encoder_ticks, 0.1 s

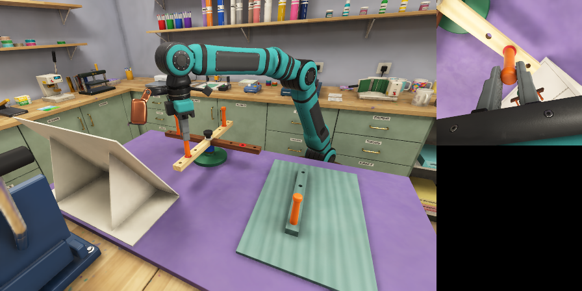R joints 22 27 56 0 97 10, 850 -315 164, -1 0 -100, 53 85 -1, 19. Camera 1284 119 440, -72 -51 -47, -56 83 -5
2295,2353,2687,2045,3153,2163,19

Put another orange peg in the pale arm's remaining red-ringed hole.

2295,2352,2693,2045,3149,2163,9
